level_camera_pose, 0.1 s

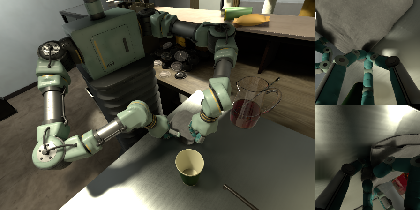R -28 594 439, 44 87 22, 78 -49 39, 10, tips 0 0 146, 17 10 109, -17 10 108. L 79 562 392, -20 97 16, 92 13 38, 1, tips 0 6 147, 10 -5 148, -8 -2 147. Camera 1519, -10 68 73, 99 15 0
R493649360544587522578451539010t500500500i500500500m500500500 L520640348480597516592513538001t500500500i500500500m500500500

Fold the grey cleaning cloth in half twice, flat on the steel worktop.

R493650360543587522578452539018t500489506 L521637348481597514592512538038t500473481i464520469m534517469
